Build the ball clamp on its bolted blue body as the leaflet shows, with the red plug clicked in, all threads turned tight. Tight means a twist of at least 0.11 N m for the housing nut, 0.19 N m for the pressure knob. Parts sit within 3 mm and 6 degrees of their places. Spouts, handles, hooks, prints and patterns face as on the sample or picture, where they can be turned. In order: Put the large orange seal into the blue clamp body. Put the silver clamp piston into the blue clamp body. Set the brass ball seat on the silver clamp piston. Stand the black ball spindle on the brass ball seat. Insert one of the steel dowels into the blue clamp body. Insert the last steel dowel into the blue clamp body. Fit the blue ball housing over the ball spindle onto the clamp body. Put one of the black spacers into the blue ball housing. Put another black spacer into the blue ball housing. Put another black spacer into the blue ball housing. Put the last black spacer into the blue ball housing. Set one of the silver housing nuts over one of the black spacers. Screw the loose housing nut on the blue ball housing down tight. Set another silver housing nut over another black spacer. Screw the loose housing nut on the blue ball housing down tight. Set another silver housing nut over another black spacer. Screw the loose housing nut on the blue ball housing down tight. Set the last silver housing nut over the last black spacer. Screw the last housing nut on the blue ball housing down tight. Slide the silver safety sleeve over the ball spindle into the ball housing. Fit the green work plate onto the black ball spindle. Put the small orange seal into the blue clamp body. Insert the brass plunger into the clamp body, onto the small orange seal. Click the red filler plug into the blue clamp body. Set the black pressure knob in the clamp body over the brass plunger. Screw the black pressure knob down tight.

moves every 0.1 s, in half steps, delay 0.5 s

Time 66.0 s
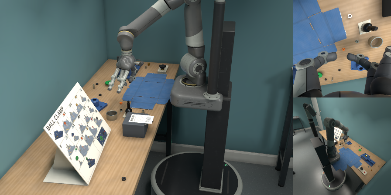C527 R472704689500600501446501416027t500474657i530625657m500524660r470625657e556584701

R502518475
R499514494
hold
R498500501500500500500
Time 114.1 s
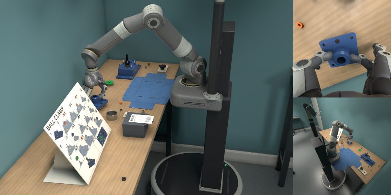C527 R425727689500600500425500433042t500463661i530599675m500529659r470600674e508607675

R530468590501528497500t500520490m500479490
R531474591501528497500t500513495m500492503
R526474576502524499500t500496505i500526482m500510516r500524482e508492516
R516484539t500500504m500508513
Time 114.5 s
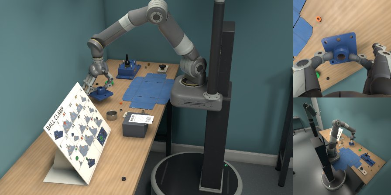C527 R431719708499600500413499450039t500465660i530599675m500527660r470600674e513601681

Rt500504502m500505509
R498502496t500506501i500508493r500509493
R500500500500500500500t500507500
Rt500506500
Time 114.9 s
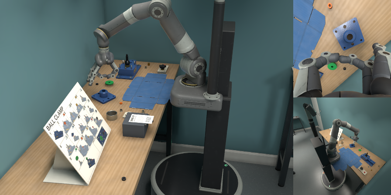C527 R438711728500600500405500470000t500482655i530599675m500502649r470600674e517597688

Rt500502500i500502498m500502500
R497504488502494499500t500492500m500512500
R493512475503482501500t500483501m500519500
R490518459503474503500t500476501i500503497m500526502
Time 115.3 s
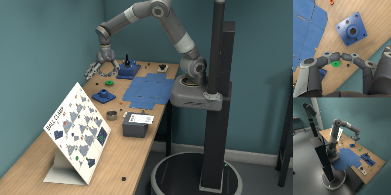C527 R439710730500600500404500472000t500484658i530624658m500507660r470625657e517597689

R488520450506468504500t500480502m500520503
R487522449506466504500t500487502
R487524449504466505500
R489522457504472505500
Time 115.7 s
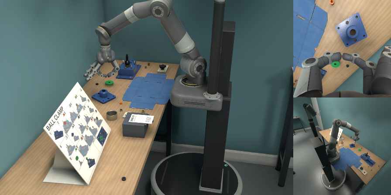C527 R439710729500600501405500469005t500484658i530623659m500513660r470625657e517597688

R494518468503480505500
R498512481501488502500
R499506494
hold
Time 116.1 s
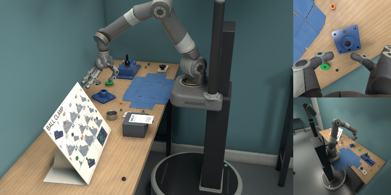C527 R436715718497600504415499447049t500463660i530622659m500535663r470625657e518597686

hold
hold
hold
hold
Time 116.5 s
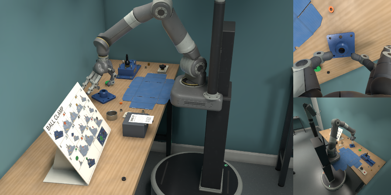C527 R434719712494600505423499436051t500461661i530622659m500536663r470625657e519597684

R500502500
R500504500
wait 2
R501502502
R499512503t500499501m500502503
R499526503
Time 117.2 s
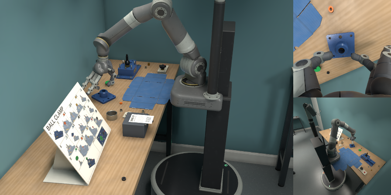C527 R434719712494600505423499436051t500461661i530622659m500536663r470625657e518597684

R498532501m500501502
R498532501
R499532503e483512492
R497530503t500500501e483512492
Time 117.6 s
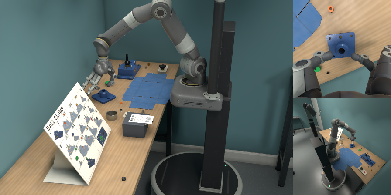C527 R434720712494600505423499436051t500461661i530622659m500536663r470625657e518597684

R498526501t500499501e485510496
R498522501e488508499
R500512500e496504500
hold
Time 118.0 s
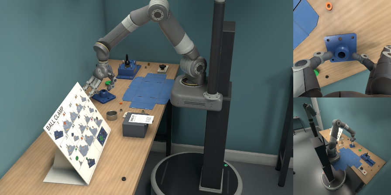C527 R434727713494600505423499436054t500461662i530622659m500538666r470625657e514599683

hold
hold
hold
R500504500t500505495i500502498m500495495
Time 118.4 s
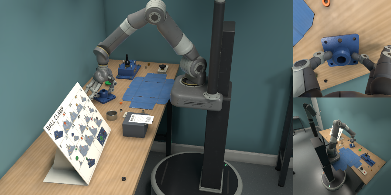C527 R434732713494600505423499436055t500460663i530622659m500538666r470625657e511602682

hold
R498504501
Rt500499501i500503497m500497498
Rt500497503m500501500
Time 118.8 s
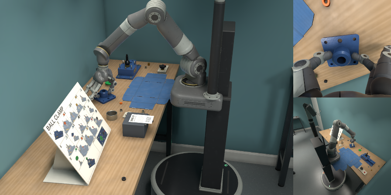C527 R434732713494600505423499436055t500460663i530622659m500538666r470625657e511602682

Rt500506501i500502498m500489496r500496503
Rt500516497i500498501m500477490r500493506
Rt500524488i500495504m500467482r500493506
Ri500493505m500469483r500492506
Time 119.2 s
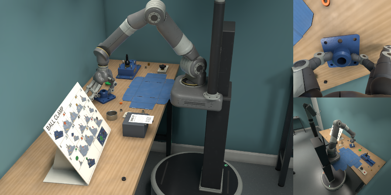C527 R434733713494600505423499436047t500463659i530621660m500533661r470625657e510602682

Rt500522487i500495504m500469483r500492506
Ri500497502r500492506
Ri500499500r500492505
Rt500521489r500492505
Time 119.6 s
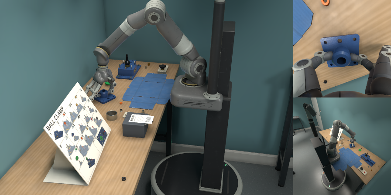C527 R433733713494600505423499436043t500464661i530618663m500530660r470620660e510603682

Ri500501499r500492505
R502496499i500503498r500492505
R502494499r500492504
hold
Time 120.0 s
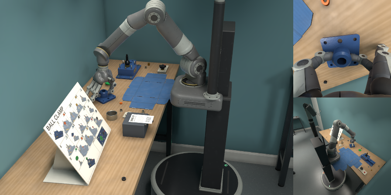C527 R433733713494600505423499436042t500465659i530608670m500530659r470612667e510603682

hold
Rr500496501
R500490500
R500482500
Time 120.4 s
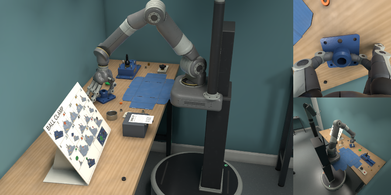C527 R434733713494600505423499436042t500465659i530603673m500530659r470602673e510602683

R500472500497502499500
R500464500493504494500
R499456503492504493500
R499462503495504494500
R500474500496502495500
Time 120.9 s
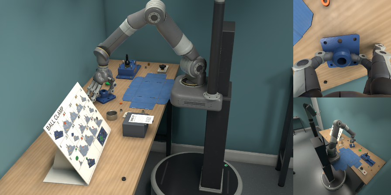C527 R434733713494600505423499436042t500465659i530604673m500530659r470595676e510602682

hold
R500492500
hold
hold
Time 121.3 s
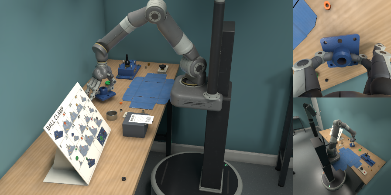C527 R433727713497600501422499438042t500465659i530604673m500530659r470594676e512601684

hold
hold
hold
R503494501
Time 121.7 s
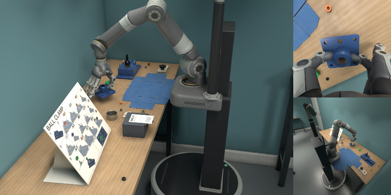C527 R433725713500600499421499439042t500465659i530604673m500530659r470594676e512601685

R503496501
hold
hold
hold
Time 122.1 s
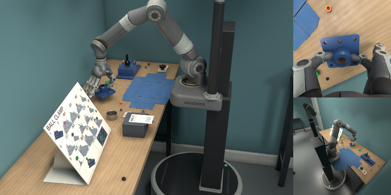C527 R433724713500600500421499439042t500465659i530604673m500530659r470594676e512601685

R503476505500502500500
R506460513500504500500
R512452530500510500500
R517456547500516500500e515488509
R524460571500522500500e513490514
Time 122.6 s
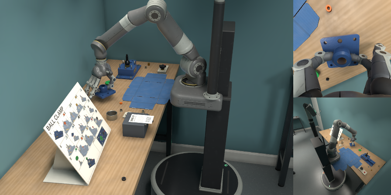C527 R434725713499600500421499439042t500465659i530604673m500530659r470594676e512601685

R528462584500528500500e512490525
R531462591500530500500
R532462593500530500500
R533462591501530497500
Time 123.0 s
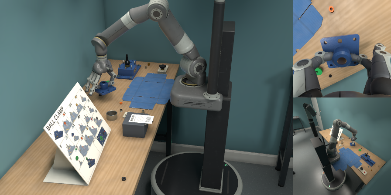C527 R435719716499600500419499442042t500465659i530604673m500530659r470594676e515599687

R533462591501530497500
R531462591500530500500
R531462591500528500500e493502523
R531462591502528499500
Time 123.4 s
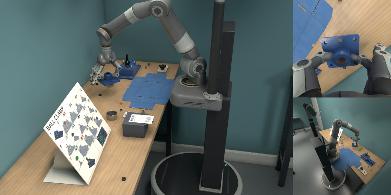C527 R440712734499600499409499459042t500465659i530604673m500530659r470594676e517596691

R530464590502530499500
R533464591500530500500
R534462592500530500500
R531462591500530500500
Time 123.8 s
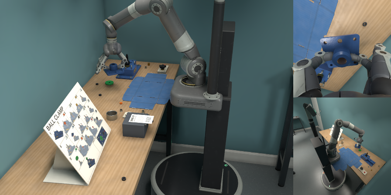C527 R447705754500600499402499481042t500465659i530604673m500530659r470594676e518595698

R530462590502530499500
R532464589502528499500e477520535
R530468583500526500500e475522536
R521488565500522500500e478520534
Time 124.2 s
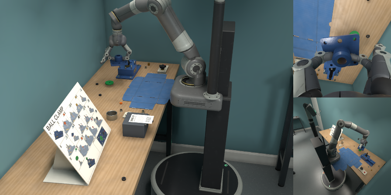C527 R454698774500600499400500503042t500465659i530604673m500530659r470594676e516597704

R516510545500516500500
R508530523
R503540507503502501500
R501544497
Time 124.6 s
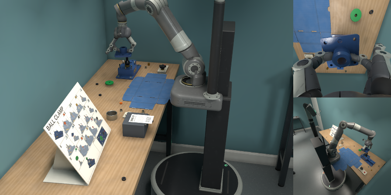C527 R461691794500600500403500526042t500465659i530604673m500530659r470594676e511600712

R501542497t500520490m500468482
R499534498
R501522497
R501506497
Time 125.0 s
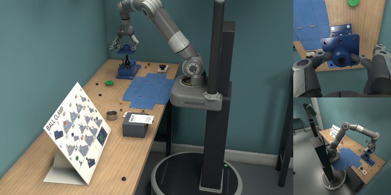C527 R465694805500600499407501538042t500465659i530604673m500530659r470594676e507604719

R502498499
hold
hold
hold
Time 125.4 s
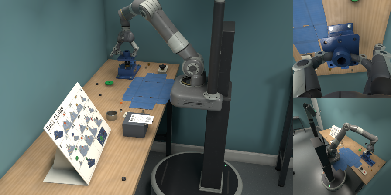C527 R465705805500600500407500538042t500465659i530604673m500530659r470594676e504606719

hold
hold
hold
R501490497
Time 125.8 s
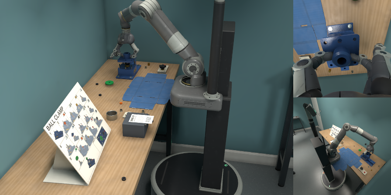C527 R465707805500600500407500538042t500465659i530604673m500530659r470594676e504607719

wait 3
R500500500
R500504500
R500506500
R500506500
R502506499
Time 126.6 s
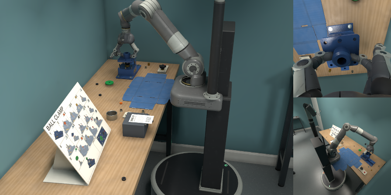C527 R465706805500600500407500538042t500465659i530604673m500530659r470594676e504607719

R502508499
R500512500
R500514500e487510501
R500514500
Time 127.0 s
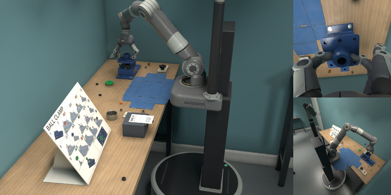C527 R465708805500600500407500538042t500465659i530604673m500530659r470594676e503607719

R501516497
R502516499
R502514499
R499514498
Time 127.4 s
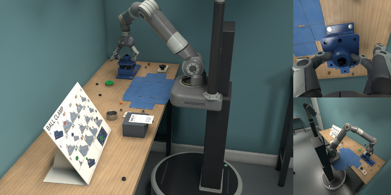C527 R465712805500600500407500538042t500465659i530604673m500530659r470594676e502608720

R499514498
R499508498
hold
hold
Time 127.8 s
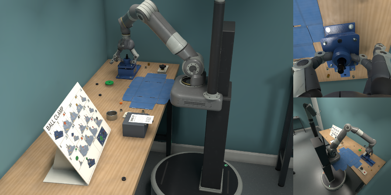C527 R465717805500600500407500538042t500465659i530605673m500530659r470594676e500610720

hold
hold
R501508497t500511496i500502499m500483493
R501506497t500500501i500501500m500499500
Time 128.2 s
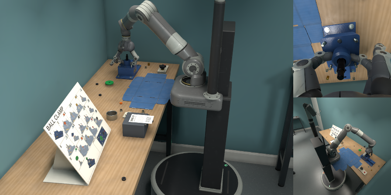C527 R465720805499600500407499538042t500465659i530605672m500530658r470594676e499611721

R502502499t500498503m500501501
R500500500t500498504m500501500
R499500498t500496507m500502501
R501500497t500498506i500502499m500503503r500502499
R499500498t500497505i500503498m500504505r500504498
R500502500t500495504m500503504
Rt500497501m500501502
R502504499t500496500
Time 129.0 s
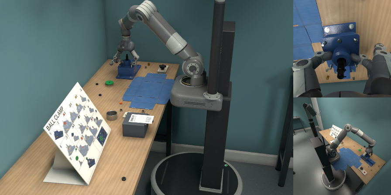C527 R465719805500600500407500538046t500463661i530604673m500532659r470594676e499611721

Rt500499497
Rt500498497
R499500498
R499480498t500498499
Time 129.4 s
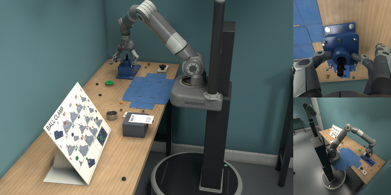C527 R464718805500600500407500538051t500462665i530607671m500537664r470597674e499611721

R500460496500496500500t500501500i500518486m500497496r500527483
R495448476500484500500t500512496m500489496
R486452451502470499500t500504499i500514489m500497499r500521486
R475478428502456499500t500510495i500502498m500487493r500502498e528470456
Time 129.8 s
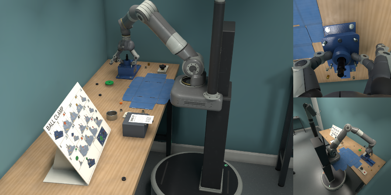C527 R465719805500600500407500538052t500461662i530607671m500536664r470598674e499611721

R465508415502444499500t500502498i500502498m500495499r500502498
R453522422504438498500t500498501i500501499m500494498
R443520434502438499500t500509496i500498502m500485495r500498502
R434520442503440501500t500504499i500500499m500497500r500501499
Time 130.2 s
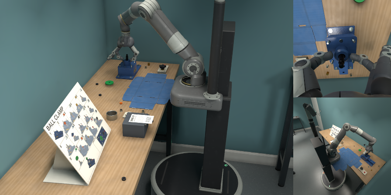C527 R464710801499600500405499530042t500465660i530622660m500531661r470621660e503607719

R428520449503440501500t500512496i500497503m500490496r500496503
R424520454503438501500t500500501i500502498m500507504r500502498
R421520457501438502500t500499502i500505496m500508504r500505496e473520499
R420520460502440504500i500504496r500503497e471524500
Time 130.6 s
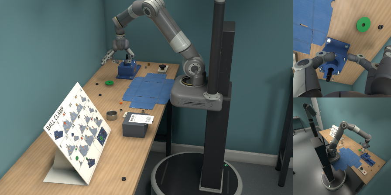C527 R455711784499600503401500487032t500468658i530624658m500524658r470623658e509602710

R420522460502440504500r500505496e471524504
R421520464502442504500i500501499
R430520468502448504500i500504496m500501500
R455524479502466504500
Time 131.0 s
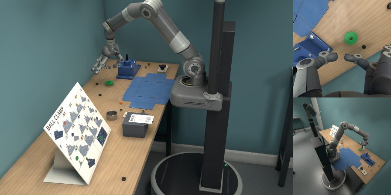C527 R439715773498600504418500443019t500475656i530622660m500518657r470618662e506604709

R482524489499486503500i500504497
R495514498499496503500
Ri500502498
R502502499
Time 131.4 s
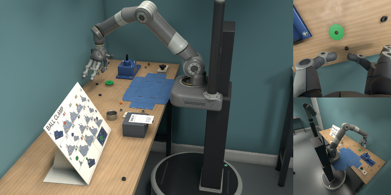C527 R421720765495600503451500413028t500473658i530622660m500525660r470624658e499609710

hold
R500500500
hold
hold
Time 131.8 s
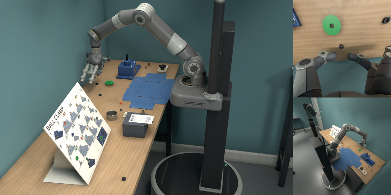C527 R417724763493600503462500408029t500473658i530624657m500525660r470624657e496613711

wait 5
R500518500
R501536502
R499546503
R500542500
R502534499
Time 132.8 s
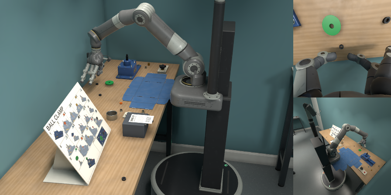C527 R417724763493600503461500408029t500473658i530625657m500525660r470624657e496612711

R500526500
R500514500500500500500
R500504500
hold
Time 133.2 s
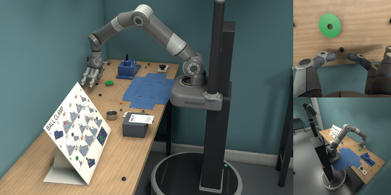C527 R417732763493600503461500408029t500473658i530625657m500525660r470624657e494615712

hold
hold
R500502500t500505500m500495500
hold
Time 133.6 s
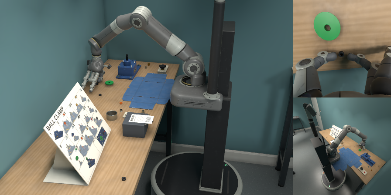C527 R417737763493600503461500408029t500473658i530625657m500525660r470624657e492617713

R500502500t500505500m500495500
Rt500504500m500495500
Rm500495500
Rt500503500m500495500
Rt500503500m500495500
Rt500504500m500495500
